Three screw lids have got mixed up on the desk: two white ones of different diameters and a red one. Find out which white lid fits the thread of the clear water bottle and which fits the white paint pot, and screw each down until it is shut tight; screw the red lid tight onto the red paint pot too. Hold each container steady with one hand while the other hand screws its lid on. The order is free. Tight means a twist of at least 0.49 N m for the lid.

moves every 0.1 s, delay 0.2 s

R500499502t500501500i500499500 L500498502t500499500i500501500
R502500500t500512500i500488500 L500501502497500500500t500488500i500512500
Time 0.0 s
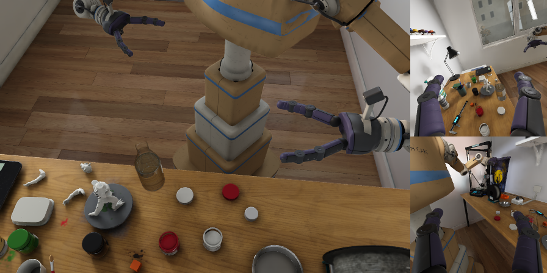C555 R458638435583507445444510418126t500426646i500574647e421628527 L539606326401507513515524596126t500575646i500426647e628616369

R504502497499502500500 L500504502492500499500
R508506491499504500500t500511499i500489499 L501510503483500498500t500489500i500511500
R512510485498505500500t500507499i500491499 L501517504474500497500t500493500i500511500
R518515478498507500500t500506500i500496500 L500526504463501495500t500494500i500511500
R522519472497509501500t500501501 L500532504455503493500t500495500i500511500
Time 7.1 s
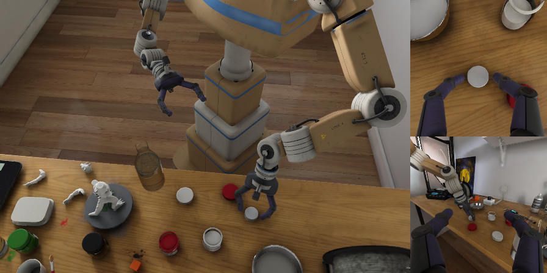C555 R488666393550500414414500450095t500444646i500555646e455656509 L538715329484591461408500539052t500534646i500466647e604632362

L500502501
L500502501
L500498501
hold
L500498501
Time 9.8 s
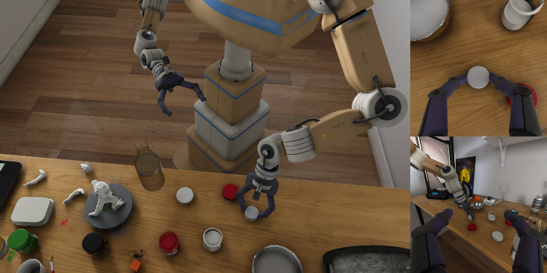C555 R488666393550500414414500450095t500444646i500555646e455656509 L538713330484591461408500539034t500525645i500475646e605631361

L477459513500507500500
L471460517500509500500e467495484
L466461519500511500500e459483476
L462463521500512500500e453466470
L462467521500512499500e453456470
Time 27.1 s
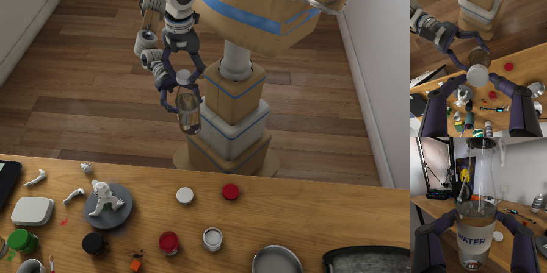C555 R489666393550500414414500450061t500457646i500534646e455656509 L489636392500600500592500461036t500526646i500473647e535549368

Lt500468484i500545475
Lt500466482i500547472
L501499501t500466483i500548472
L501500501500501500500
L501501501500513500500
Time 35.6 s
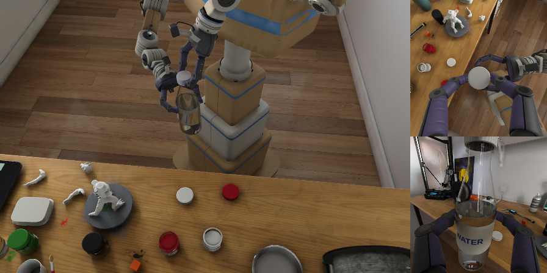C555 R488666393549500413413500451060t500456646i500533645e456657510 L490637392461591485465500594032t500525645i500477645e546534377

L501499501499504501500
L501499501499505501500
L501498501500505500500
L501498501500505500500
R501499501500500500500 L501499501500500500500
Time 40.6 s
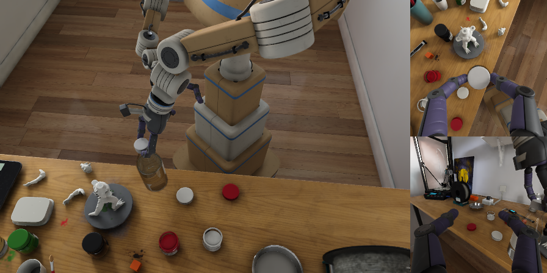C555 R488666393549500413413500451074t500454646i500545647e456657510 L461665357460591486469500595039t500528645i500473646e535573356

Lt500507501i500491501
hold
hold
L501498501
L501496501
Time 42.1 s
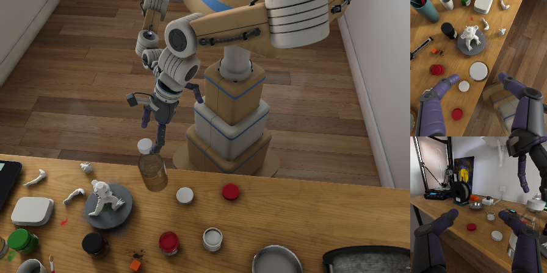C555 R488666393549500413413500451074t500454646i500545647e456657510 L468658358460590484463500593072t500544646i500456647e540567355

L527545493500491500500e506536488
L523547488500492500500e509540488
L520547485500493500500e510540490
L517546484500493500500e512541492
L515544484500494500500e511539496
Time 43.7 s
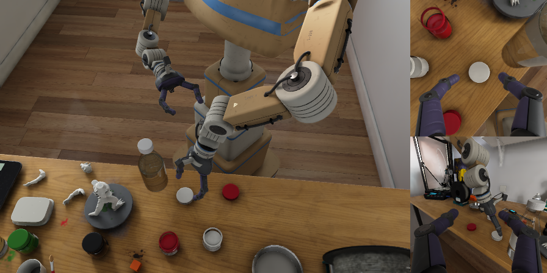C555 R489666393549500413413500451074t500454646i500545647e456657510 L489704345466590474439500579072t500544646i500456647e552603347

L496511499t500492500i500511499
L495515498500500499500t500501500i500498500
L497515500
L498513500
L500510501
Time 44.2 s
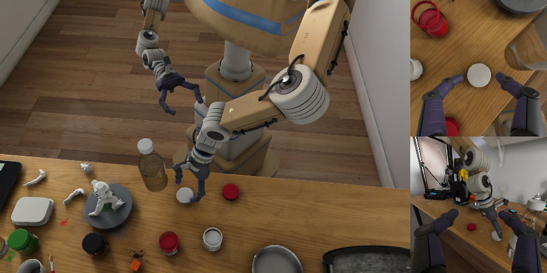C555 R489666393549500413413500451074t500454646i500545647e456657510 L488711344467591474439501579063t500540646i500461647e549607349

L500506501
hold
hold
L501499501t500499500i500501500
Lt500495500i500505500
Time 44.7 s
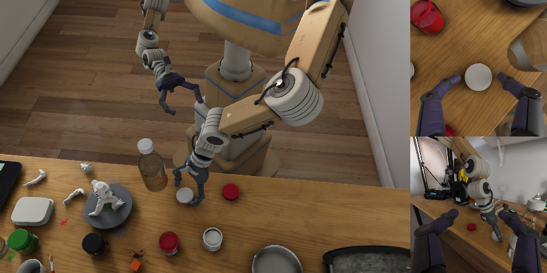C555 R489666393549500413413500451074t500454646i500545647e456657510 L487714344467591474439501579067t500542646i500459647e548610350

hold
Lt500495500i500505500
Lt500495500i500505500
Lt500495500i500505500
Lt500495500i500505500
Lt500495500i500505500
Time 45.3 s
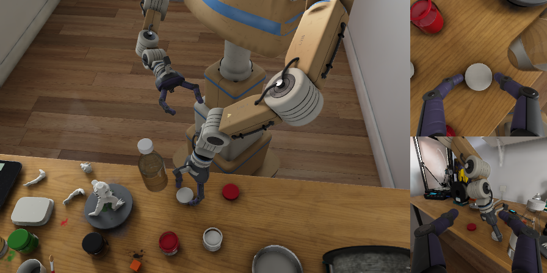C555 R489666393549500413413500451074t500454646i500545647e456657510 L487714344467591474439501579054t500535646i500465647e548610350

Lt500495500i500505500
Lt500499500i500501500
Lt500495499i500510498
hold
Lt500494499i500510498
L501496501t500493499i500508499
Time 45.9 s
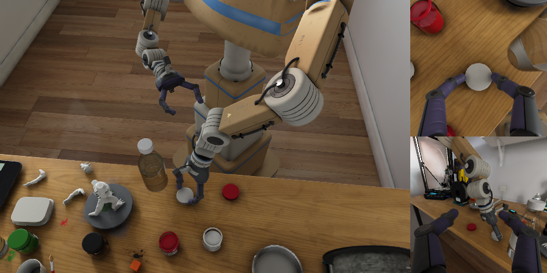C555 R489666393549500413413500451074t500454646i500545647e456657510 L487714344467591474439501579040t500529646i500473646e548610350

L501490501i500507499
L505481498500499500500t500494499i500508498
L511472494500497500500t500493498i500510497
L521468487500493500500t500495499i500507498
L532468479500489500500t500493498i500510497
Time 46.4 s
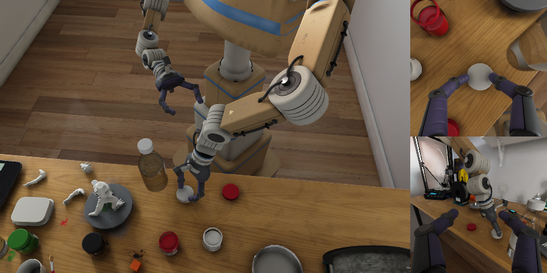C555 R488666393549500413413500451074t500454646i500545647e456657510 L490707343467591473438500578035t500526646i500475646e551605347

L541474474500487500500t500492497i500512496
L544481471500486500500t500490497i500514495
L541487473500487500500t500488496i500517494
L536490477500488500500t500490497i500514495
L527493483500491499500t500495499i500507498
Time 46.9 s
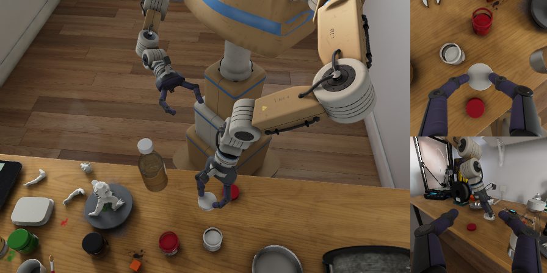C555 R489666393549500413413500451074t500454646i500545647e456657510 L510696329473591467422500562035t500526646i500475646e571596342

L518496489500494499500
L509497495500496500500
hold
L501498501
hold
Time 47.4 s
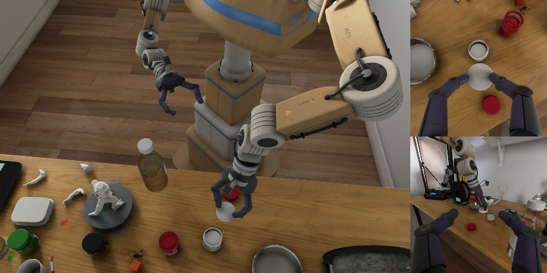C555 R489666392549500413413500451074t500454646i500545647e456657510 L518694323477591465416500554035t500526646i500475646e577595341

hold
L499498499
L496498495
L491499489
L487500482
L484500477
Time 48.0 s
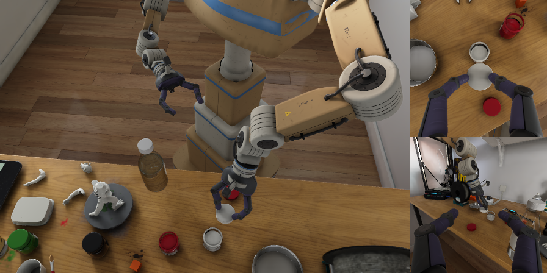C555 R489666393549500413413500451074t500454646i500545647e456657510 L517694321477591465416500554035t500526646i500475646e576595341

L484499475
L487501480499501500500
L492505489
L497508496
L499508499
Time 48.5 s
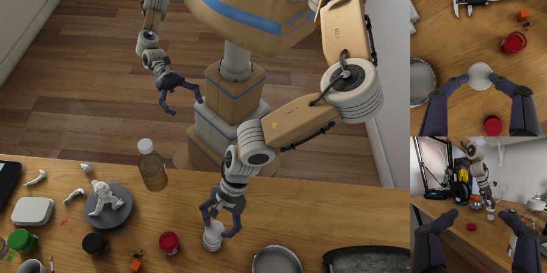C555 R489666392549500413413500451074t500454646i500545647e456657510 L510696310477591465416500554035t500526646i500475646e570597342

L500507501
L500505502
L500503502
hold
L501499501t500497499i500505499
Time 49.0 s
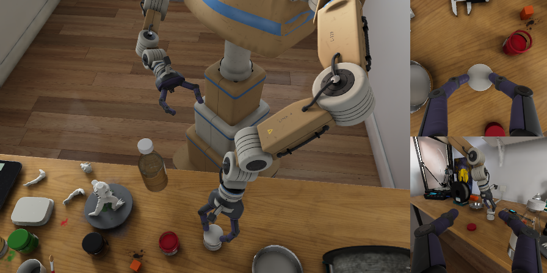C555 R489666393549500413413500451074t500454646i500545647e456657510 L509700309477591465416500555035t500526646i500475646e567600342

L501498501t500499499i500503499
Lt500511500i500488500
Lt500516500i500483500
Lt500516501i500482501
L500497502i500490500
Lt500503500i500496500e495497500
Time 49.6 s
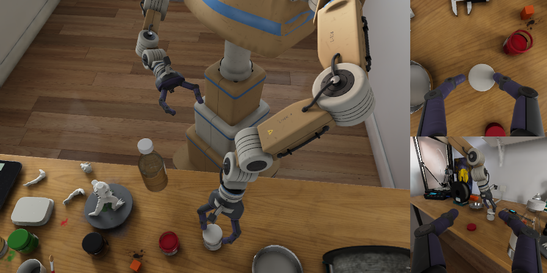C555 R489666392549500413413500451074t500454646i500545647e456657510 L510700309477591465416500555057t500538646i500465646e567600342

hold
Lt500499500
hold
hold
hold
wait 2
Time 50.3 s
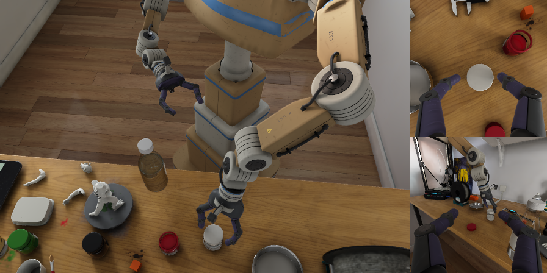C555 R489666393549500413413500451074t500454646i500545647e456657510 L510700309477591464416500555068t500542646i500458646e567599342

hold
L500501502
L499505502
L499510502
L499513503
L500515503
L500515503
L500512503
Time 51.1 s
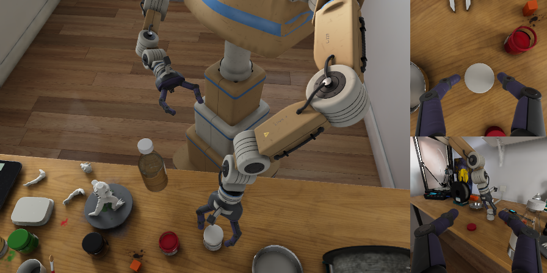C555 R489666392549500413413500451074t500454646i500545647e456657510 L509704309477591465416500554068t500542646i500458646e565602343

L500508503500500500500
L500503502
hold
hold
Lt500495500i500505500
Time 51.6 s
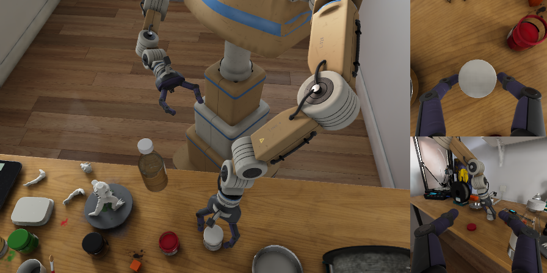C555 R489666393549500413413500451074t500454646i500545647e456657510 L509711310477591465416500554068t500542646i500458646e563606344

hold
Lt500495500i500505500
Lt500495500i500505500
Lt500495500i500505500
Lt500495500i500505500
Lt500495500i500505500
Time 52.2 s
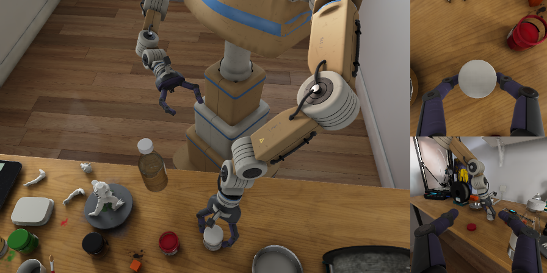C555 R489666393549500413413500451074t500454646i500545647e456657510 L509711310477591465416500554055t500536646i500464646e563606344

Lt500495500i500505500
Lt500495499i500507499
Lt500487496i500520495
Lt500479493i500531490
Lt500478493i500533489
Lt500477493i500534488
hold
L500497501
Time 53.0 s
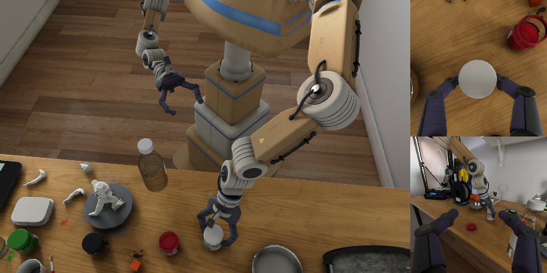C555 R489666393549500413413500451074t500454646i500545647e456657510 L509711310477591465416500554046t500530646i500468646e563606344

L500493501
L500487502
L500477506
L499467511500502500500
L497460521500504500500
L496458530500505499500
